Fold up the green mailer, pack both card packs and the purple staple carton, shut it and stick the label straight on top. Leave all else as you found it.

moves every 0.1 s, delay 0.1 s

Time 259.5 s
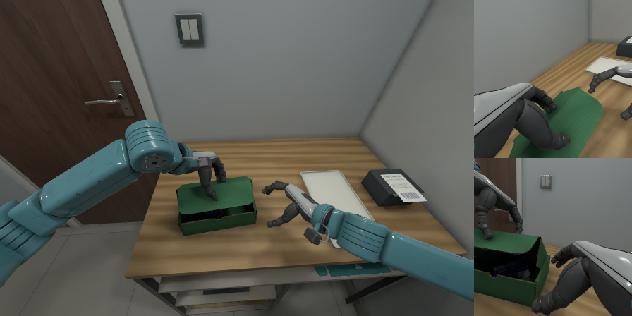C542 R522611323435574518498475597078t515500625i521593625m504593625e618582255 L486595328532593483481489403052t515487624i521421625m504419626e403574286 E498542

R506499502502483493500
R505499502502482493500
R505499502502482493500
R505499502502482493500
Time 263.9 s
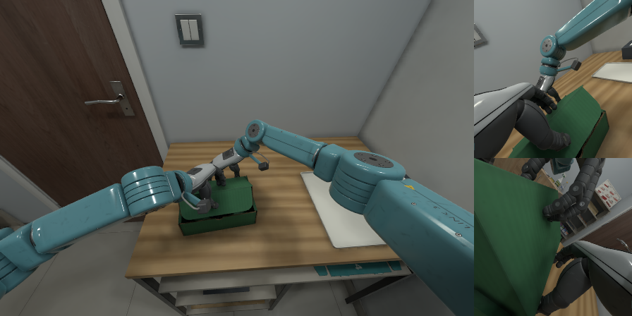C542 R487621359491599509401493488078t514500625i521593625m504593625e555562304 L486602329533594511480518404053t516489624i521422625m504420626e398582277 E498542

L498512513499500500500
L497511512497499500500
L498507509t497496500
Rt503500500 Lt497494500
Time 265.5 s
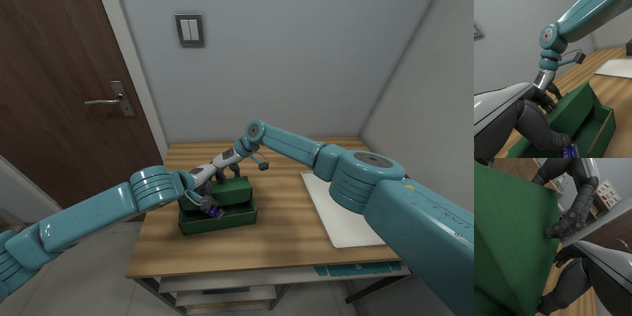C542 R487621359491599509401493488078t515500624i521593625m504593625e555562304 L486606333533594509480517403056t515488624i521418625m504417626e399583277 E498542

L499511494512501499500
L500513493513501499500t498496500
L500512493512501499500m499502500
Rt502500500 L500512493511501499500t499498500
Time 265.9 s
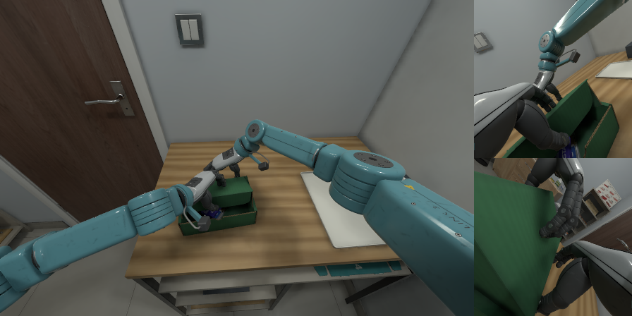C542 R487621359491599509401493488078t516500624i521593625m504593625e555562304 L486610331535591524480533408057t514487624i521416625m504415625e396586271 E498542

L501510494509501499500
Rt501500500 L500507496505501499500t499499500i500503501m500504501
L500504498
Lt499499500m501506500
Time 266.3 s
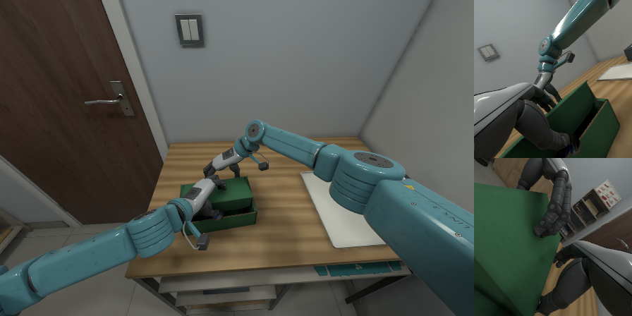C542 R487621359491599509401493488078t516500624i522593625m504593625e555562304 L486612330536587534479543412058t514488624i521415626m503414626e395591265 E498542

Li501504500
Lt499502500i501501500m501503499
Rt500500499 L500502499495499501500t499508500i501494500m501496500
Rt499500500i500501500 L500500497489498501500t499516499i500486499m501489499
L501499497486498501500t499517499i500484499m500486500
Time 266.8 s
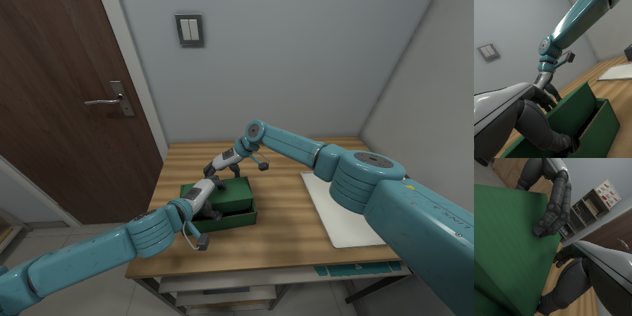C542 R487621359491599509401493488078t516500624i522593625m504593625e555562304 L486612329536588532480541411064t515493625i522414626m504413625e395591265 E498542

L501499497487498501500t499515498i499490499m500488499
L501499497491497501500t500511498i499498500m500496500
L501499497494497501500
Ri500499500 L501499497495498500500t500497501i500502500m500502500
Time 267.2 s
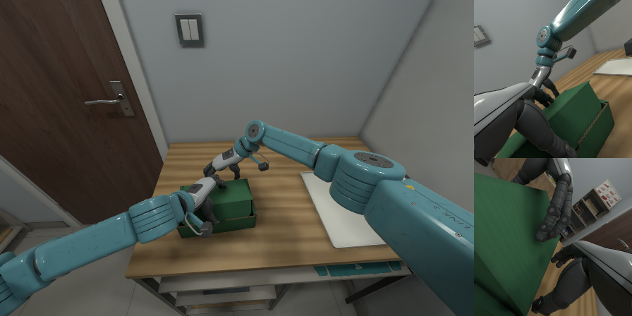C542 R487622359492599509401493488079t515500624i522594626m504593625e555562304 L486612327534592518483525405096t514510623i521400625m504399625e398588270 E498542

L501500497495498500500t501494501
L501502496495498500500m500503500
L502503495494498500500m499505501
L502504495493499501500
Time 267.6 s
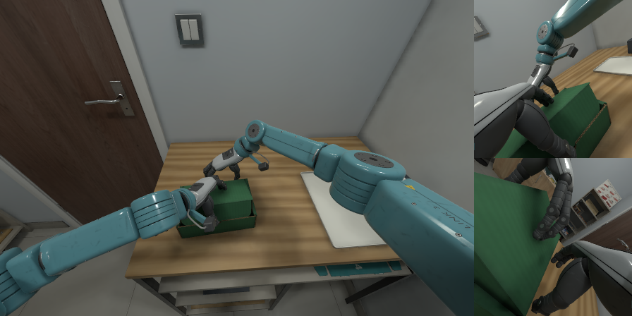C542 R487622359491599509401493488078t515500624i522593625m504593625e556562304 L486612326533593513486518403092t515506624i521400625m505397624e399588271 E498542

L501506496492499501500i500502501m499508502e503496506
L501508497491499500500m499509501e502496506
L500508498490500500500m499510501
L500508499490500500500m499511501
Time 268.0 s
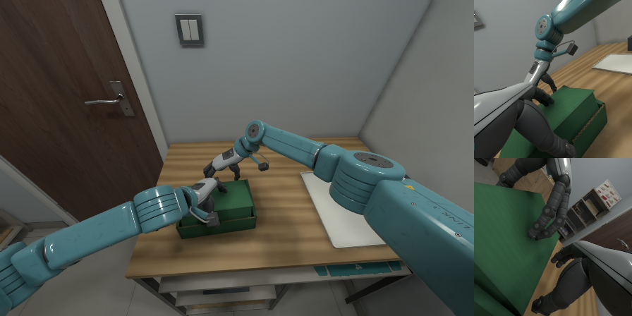C542 R487622359491599509401493488078t515500624i522593625m504593625e555562304 L487612325533594506488510401091t515505624i521402626m504396625e400587274 E498542

L500507499490500500500m499511501
L500508499491500500500i500499500m499511501
L500508500494500500500
L500507500496500501500
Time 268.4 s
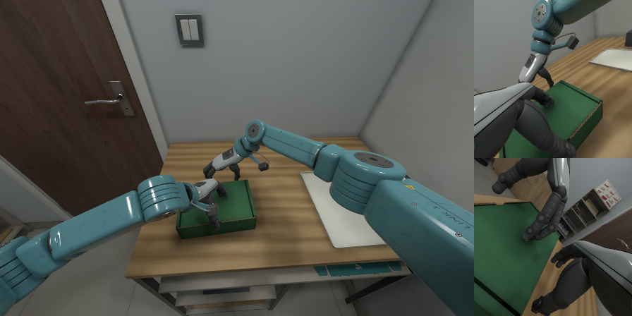C542 R487621359491599510401493488078t515500624i522593625m504593625e555562304 L487614324533594494487498401087t515505624i521402626m504403625e401586276 E498542

R501500500 Lm499504501
R505494502500501500500 L500500498
R511487504 L499492498m499503502
R516479506 L500483499m499502501
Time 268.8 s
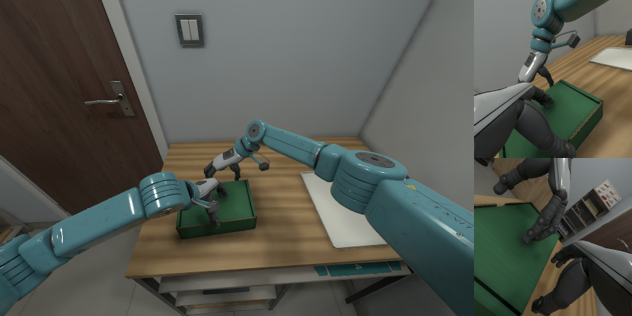C542 R488621359492599510401493488078t515500624i522593625m504593625e557561305 L487614324532594493487497401087t515505624i521401626m504405625e402586276 E498542

R519475507 L500477500m500497500
R520474507500501500500 L500478500m501495499
R519475506 L500483500m501495499
R516479506e511486502 L500490500
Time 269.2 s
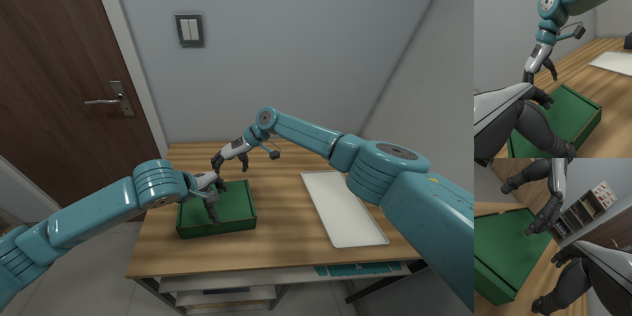C542 R494612361492599510401493489078t515500624i522593625m504593625e564557305 L487607324532594491487495401087t515505624i521401626m503405626e402583279 E498542

R512484505 L500496500
R507491503
hold
hold
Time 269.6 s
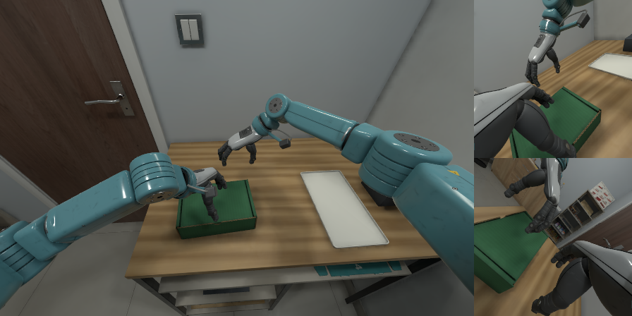C542 R501604363492599510401493489078t515500624i522593625m504593625e567553306 L487603324532594491487495401089t515505624i521401626m504401625e403582280 E498542

hold
R510498496500507502500 L490494503504500501500
R520495491499514504500 L480487506508499502500
R526493487499517506500 L471480507512499502500
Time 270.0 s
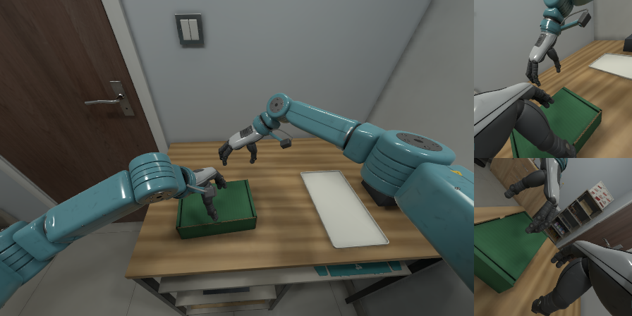C542 R502604363491599510401492493078t515500624i522593625m504593625e571553305 L485602324532595493487497401089t515505624i521401626m504401625e402581280 E498542

R525492486499518506500 L465476508514499503500
R526493487499518506500 L461475510515498503500e468482483
R526492487499518506500e543490480 L461475510515498504500
R526492487499518506500 L463475510515498504500
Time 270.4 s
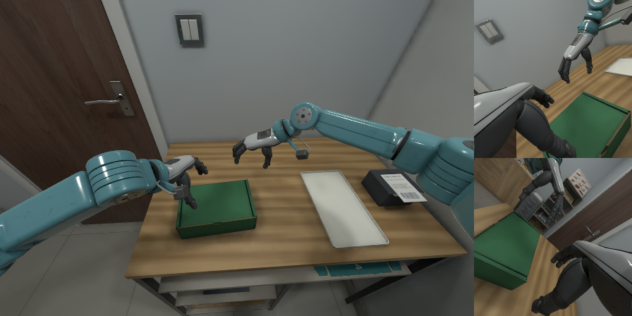C542 R513601358486598512403484518078t515500624i522593625m504593625e592552299 L471593329528595512489515402089t515505624i521401626m504401625e390576274 E498542

R525492487499518506500 L465477509514499503500
R525493487499518506500 L472482507511499503500
R526493487499518506500 L480488505507499502500
R526493487499518506500 L490494503504499501500
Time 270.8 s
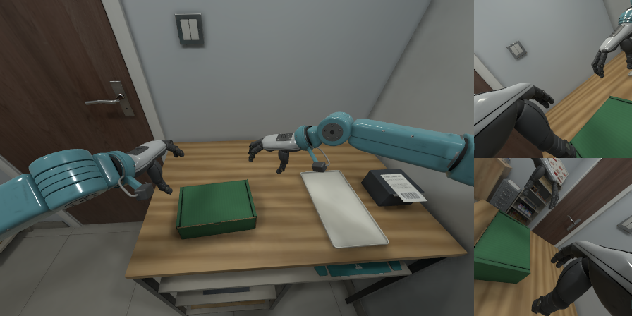C542 R523597352481597516413476543078t515500624i522593625m504593625e607547289 L457583333523592531490534406089t515505624i521401626m504401625e379569265 E498542

R526493487499518506500
R525493486498518506500
R525493487498518506500
R525493487499519506500
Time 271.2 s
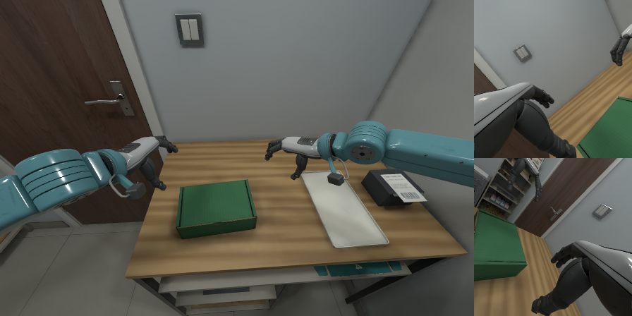C542 R534594347478595520429470564078t515500624i522593625m504593625e618546278 L454582334522591534490537408089t515505624i521401626m504401625e378568263 E498542

R525493487499519506500
R526492487499518506500
R526492488499518506500
R525493488499518506500
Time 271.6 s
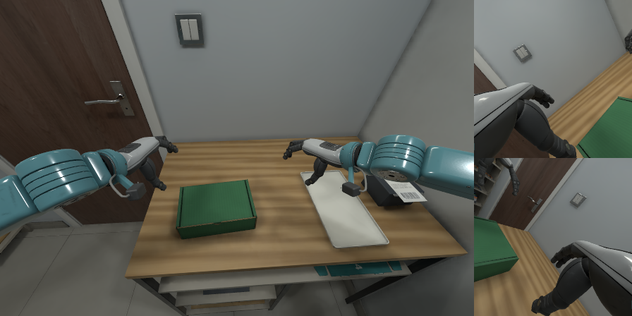C542 R544591341476594525452466580078t515500624i522593625m504593625e626547266 L454582334522591534491537408089t515505624i521401626m504401625e378568263 E498542

R524493488499518506500
R522494488500517505500
R519495490500514504500
R511497495499508503500
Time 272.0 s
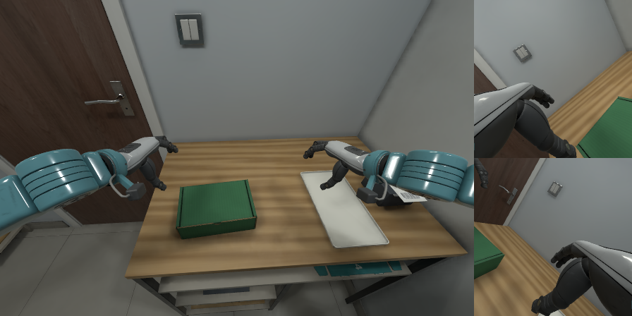C542 R554588336475592531477463590078t515500624i522593625m504593625e630547255 L454582334522591534491537408089t515505624i521401626m504401625e378568263 E498542

R504499499
R500500500500500500500
hold
hold
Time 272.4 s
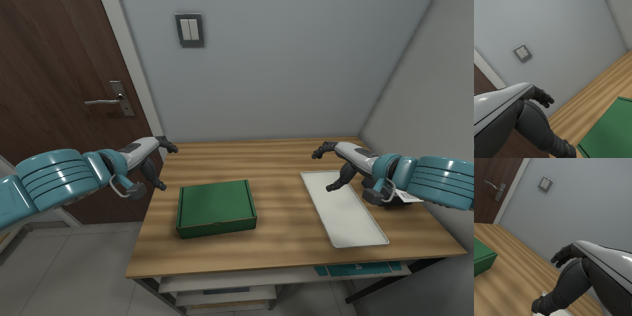C542 R557587335475591533484463592078t515500624i522593625m504593625e631546252 L454582334522591534491537408089t515505624i521401626m504401625e378568263 E498542

hold
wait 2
Re500505499
hold
Re499510499
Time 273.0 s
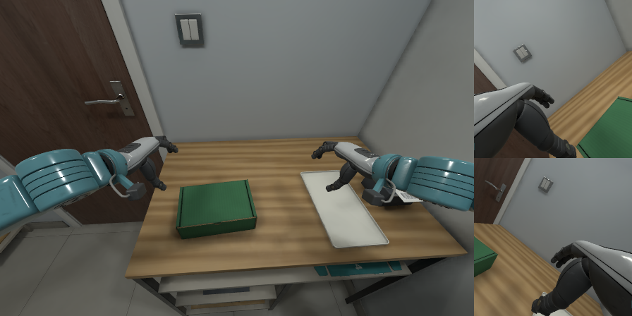C542 R557587335475591533484463591078t515500624i522593625m504593625e631547252 L454582334522591534491537408089t515505624i521401626m504401625e378568264 E498542

Re499512498
Re499512498
Re499511498
Re498515498
